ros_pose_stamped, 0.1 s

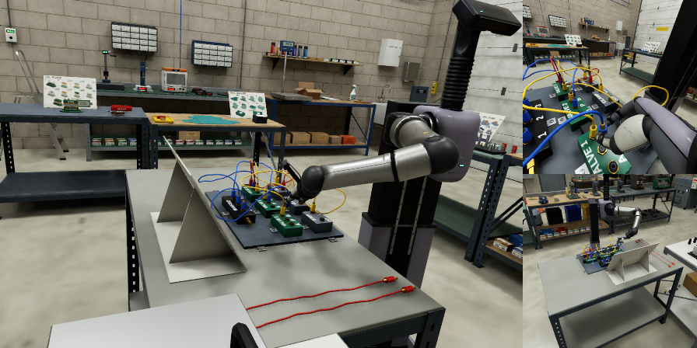R 79 -491 111, -48 -48 -74, -71 71 0, 4, tips 13 27 104, 13 49 105, 6 37 55, -8 36 48. Base. Camera 1104 -745 503, -95 15 -29, 13 99 8
pose: {position: {x: 0.0787, y: -0.4912, z: 0.1112}, orientation: {x: 0.356, y: -0.862, z: 0.138, w: 0.333}}
gripper: {position: 0.0036}
thumb: {thumb_x: 0.0129, thumb_y: 0.0270, thumb_z: 0.1039}
index: {index_x: 0.0134, index_y: 0.0495, index_z: 0.1052}
middle: {middle_x: 0.0057, middle_y: 0.0369, middle_z: 0.0545}
ring: {ring_x: -0.0084, ring_y: 0.0355, ring_z: 0.0478}
base: {forward: 0.0000, left: 0.0000, turn_left: 0.000}

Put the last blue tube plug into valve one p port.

pose: {position: {x: 0.0776, y: -0.4889, z: 0.1001}, orientation: {x: 0.349, y: -0.853, z: 0.157, w: 0.356}}
gripper: {position: 0.0000}
thumb: {thumb_x: 0.0137, thumb_y: 0.0331, thumb_z: 0.1021}
index: {index_x: 0.0143, index_y: 0.0435, index_z: 0.1033}
middle: {middle_x: 0.0057, middle_y: 0.0369, middle_z: 0.0547}
ring: {ring_x: -0.0084, ring_y: 0.0355, ring_z: 0.0479}
base: {forward: -0.0001, left: 0.0000, turn_left: 0.000}
